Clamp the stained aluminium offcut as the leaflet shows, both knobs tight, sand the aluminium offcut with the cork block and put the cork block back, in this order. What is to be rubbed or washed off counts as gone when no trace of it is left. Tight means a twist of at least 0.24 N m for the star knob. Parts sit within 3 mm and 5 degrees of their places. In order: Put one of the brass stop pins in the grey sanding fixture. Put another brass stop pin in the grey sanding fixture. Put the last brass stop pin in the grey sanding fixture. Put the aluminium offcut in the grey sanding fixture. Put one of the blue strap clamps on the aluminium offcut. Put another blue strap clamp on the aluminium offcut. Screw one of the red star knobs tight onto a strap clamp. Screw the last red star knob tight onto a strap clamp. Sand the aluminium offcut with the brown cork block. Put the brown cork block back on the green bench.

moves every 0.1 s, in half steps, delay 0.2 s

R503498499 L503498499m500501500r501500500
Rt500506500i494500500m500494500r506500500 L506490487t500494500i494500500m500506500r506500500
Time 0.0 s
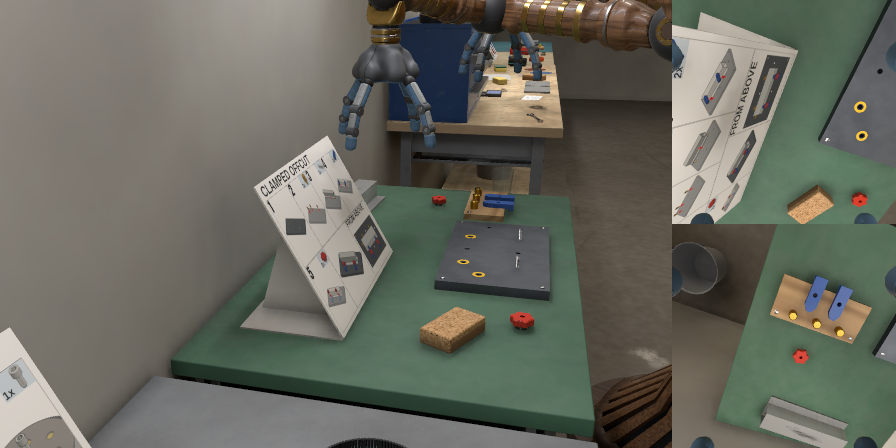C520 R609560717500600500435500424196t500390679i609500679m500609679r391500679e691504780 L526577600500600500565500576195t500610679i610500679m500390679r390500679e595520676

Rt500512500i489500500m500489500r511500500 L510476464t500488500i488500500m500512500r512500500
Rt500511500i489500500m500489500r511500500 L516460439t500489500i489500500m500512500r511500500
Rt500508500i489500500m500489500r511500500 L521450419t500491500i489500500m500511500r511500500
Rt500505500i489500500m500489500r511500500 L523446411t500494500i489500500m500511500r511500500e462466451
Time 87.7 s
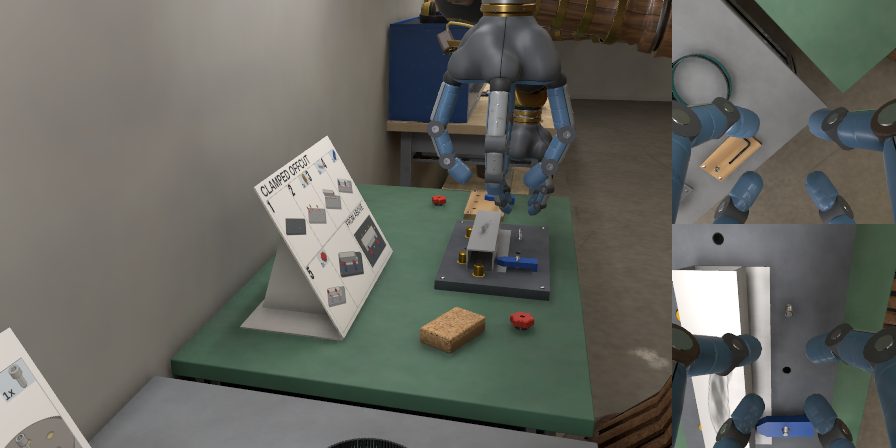C520 R602619617500600499550500414056t500462679i537500679m500538679r463500679e616531719 L550558450500600500528500596060t500540679i540500679m500460679r461500679e558507551

R517498608
R516502610
R517508608e599484572
R517512608502502501500e603480562
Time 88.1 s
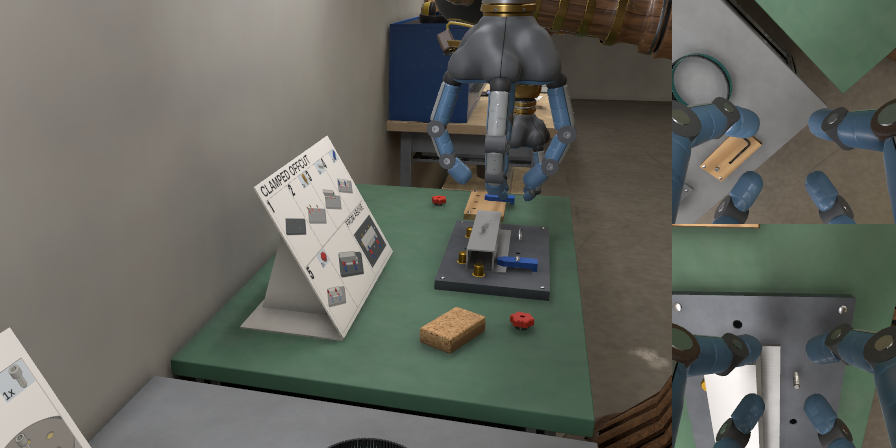C520 R606619641500600499550499414056t500462679i537500679m500538679r463500679e637526738 L550558450500600500528500596060t500540679i540500679m500460679r461500679e558507551

R516514605e604482556
R516516605e601488545
R516516605e600482539
R516516605
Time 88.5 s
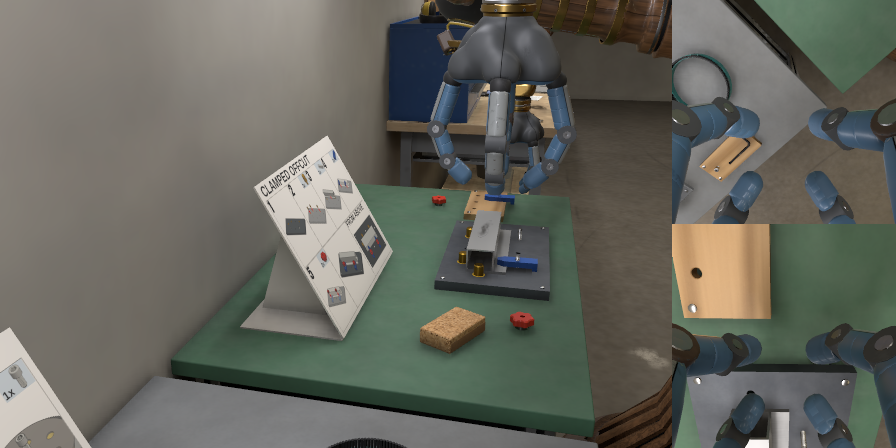C520 R609622664500600499550500413056t500462679i537500679m500538679r463500679e660523751 L550558450500600500528500596060t500540679i540500679m500460679r461500679e558507551

R516516605
R514518604
R513516594
R511510574
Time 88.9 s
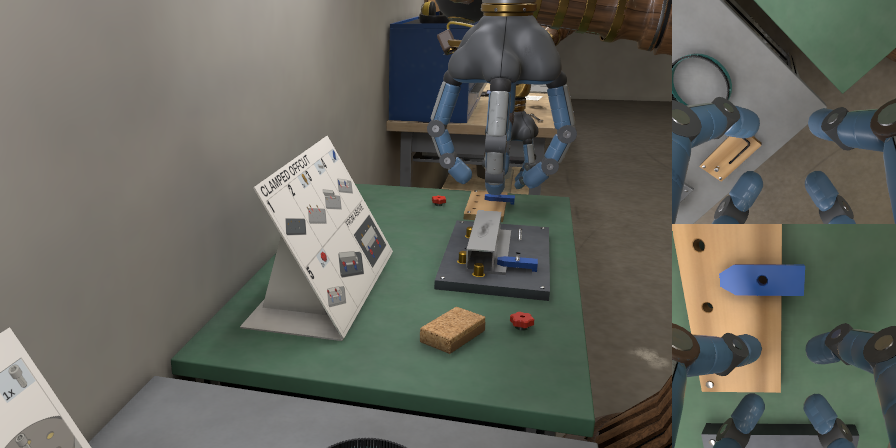C520 R612626687500600499550500413056t500462679i537500679m500538679r463500679e682520756 L550558450500600500528500596060t500540679i540500679m500460679r461500679e558506551

R508506549
R504502521
hold
R502498497
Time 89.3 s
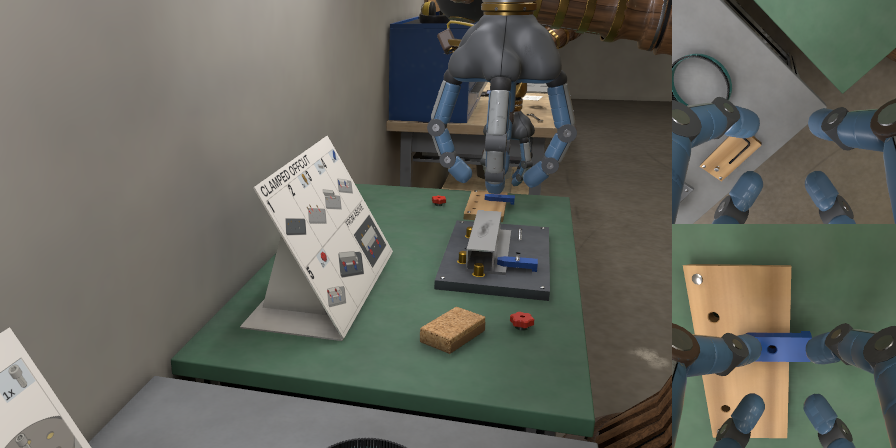C520 R614628699500600499550500413056t500462679i537500679m500538679r463500679e692519757 L550558450500600500528500596060t500540679i540500679m500460679r461500679e558506551

hold
hold
R501516498500502500500
R501534498
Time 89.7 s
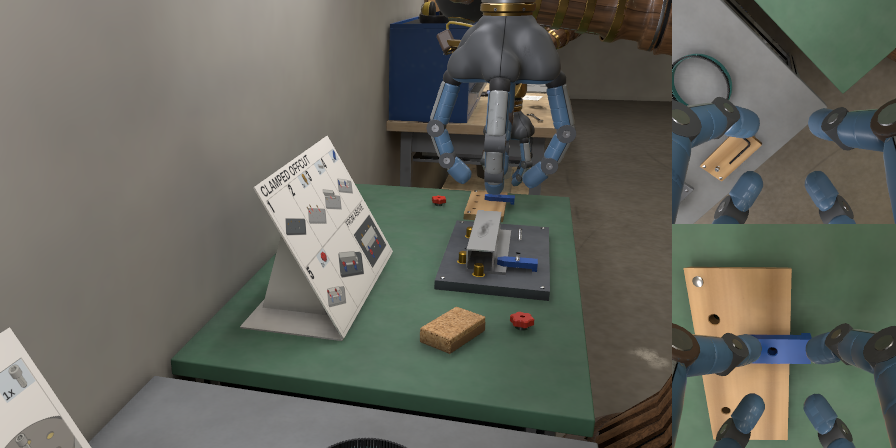C520 R614628699500600500549500413056t500462679i537500679m500538679r463500679e692519757 L550558450500600500528500596060t500540679i540500679m500460679r461500679e558506551

R500540500
R501538498t500502500i498500500m500498500r503500500
R503534499t500505500i496500500m500496500r505500500
R503528499i496500500r505500500
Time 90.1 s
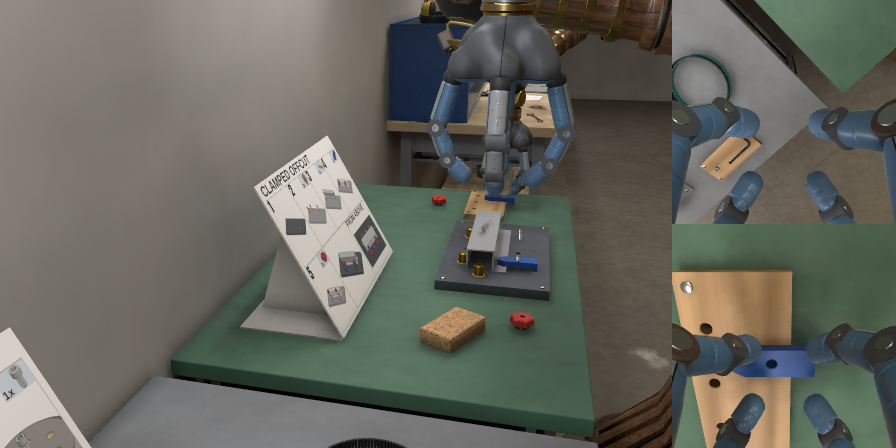C520 R614636699500600500549500413056t500462679i537500679m500537679r463500679e690525757 L550558450500600500528500596060t500540679i540500679m500460679r461500679e558506551

R503516499t500505500i495500500m500496500r505500500
Rt500505500i495500500m500496500r505500500
R501498498t500505500i495500500m500496500r500499500
R501498498501502498500t500501499i499500499m500499499r502500499
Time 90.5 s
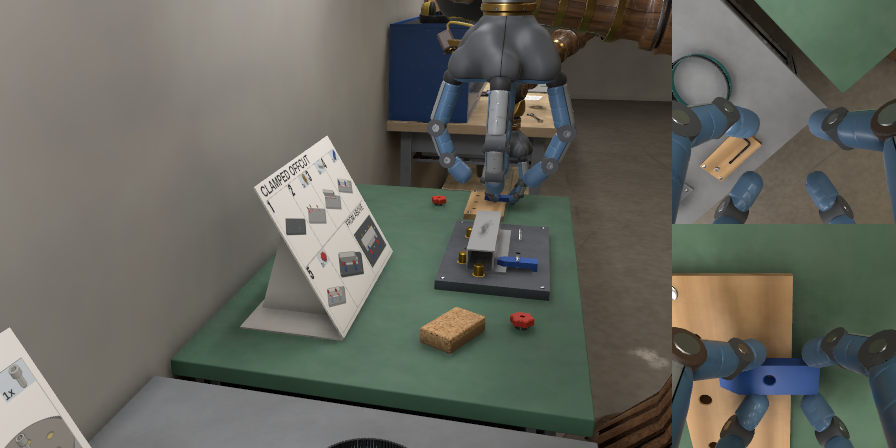C520 R614640699500600500549500413045t500468679i532500679m500533679r468500679e690528757 L550558450500600500528500596060t500540679i540500679m500460679r461500679e558506551

Rt500505497i493500496m500493496r509499496
R501500498500500500500t500509495i487501493m500486493r516499492
Rt500511494i484501492m501484492r519499491
Rt500511495m502487494r517498492
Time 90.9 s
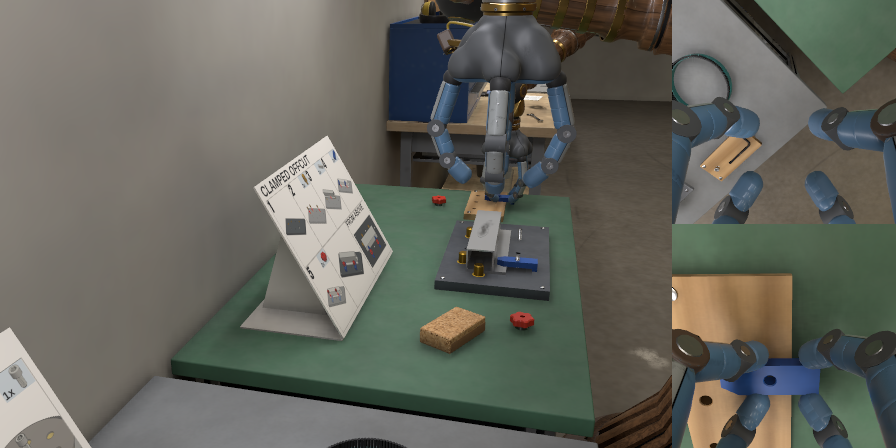C520 R614640699500600500548500412039t500471678i528498677m498529676r471502678e689528757 L550558450500600500528500596060t500540679i540500679m500460679r461500679e558506551

R503494499i487504494m504489496r515496493
R502476497t500509496i489506495r515494493
R502460492i491507496r515491493
R502454478r515490493
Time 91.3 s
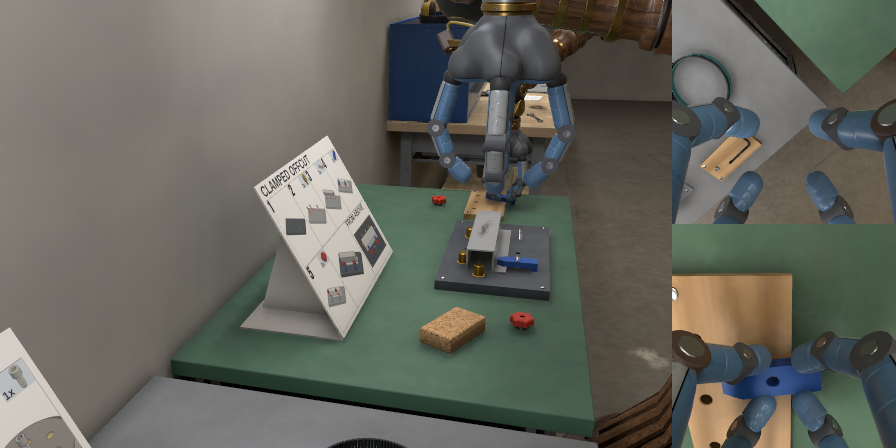C520 R614639699500600500548500413034t500473677i525496675m498526676r473505677e690527757 L550558450500600500528500596060t500540679i540500679m500460679r461500679e558506551

R500456458e470478496
R497462431500498500500i492508496m505492496r515489493e448490494
R495468408e426502488 Le501498503
R493472395i492509497m506492496r515488493e410514483
